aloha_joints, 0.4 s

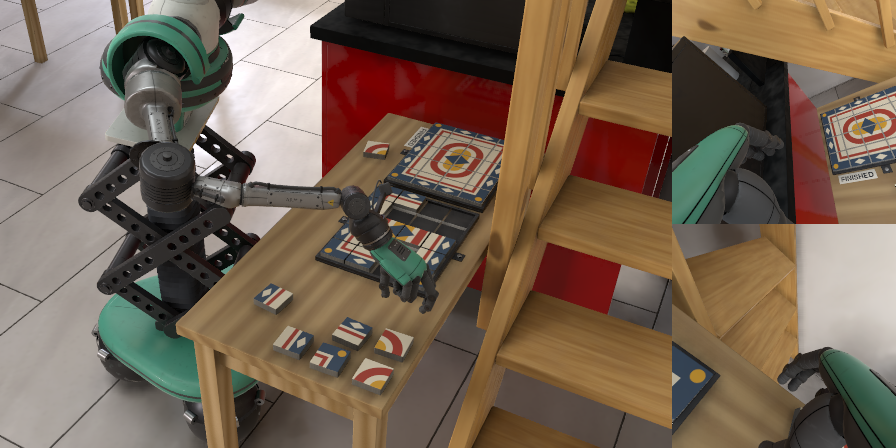R joints 59 70 -58 86 55 -52 39, 589 -461 56, 0 -1 -100, 95 -30 0, 63, tips 15 8 125, 24 85 126, 6 86 126, -10 40 63, -22 40 58. L joints 85 61 -33 114 72 -107 39, 478 275 382, 0 0 -100, -100 0 0, 96, tips 15 12 123, 21 -106 124, 4 -106 125, -13 -107 122, -28 -104 102. Torso joints 211. Camera 624 -1619 1081, -12 79 -60, 99 15 1
[1.475, 1.060, -0.576, 1.996, 1.263, -1.864, 0.682, 1.00, 0.015, 0.012, 0.123, 0.021, -0.106, 0.124, 0.004, -0.106, 0.125, -0.013, -0.107, 0.122, -0.028, -0.104, 0.102, 1.036, 1.220, -1.012, 1.497, 0.958, -0.913, 0.682, 0.65, 0.015, 0.008, 0.125, 0.024, 0.085, 0.126, 0.006, 0.086, 0.126, -0.010, 0.040, 0.063, -0.022, 0.040, 0.058, 0.211]

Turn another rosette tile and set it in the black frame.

[1.475, 1.060, -0.576, 1.995, 1.263, -1.864, 0.681, 1.00, 0.015, 0.012, 0.123, 0.021, -0.106, 0.124, 0.004, -0.106, 0.125, -0.013, -0.107, 0.122, -0.028, -0.104, 0.102, 0.991, 1.260, -0.988, 1.331, 1.131, -0.782, 0.437, 0.65, 0.015, 0.008, 0.125, 0.024, 0.086, 0.126, 0.006, 0.086, 0.126, -0.010, 0.040, 0.066, -0.022, 0.040, 0.059, 0.211]
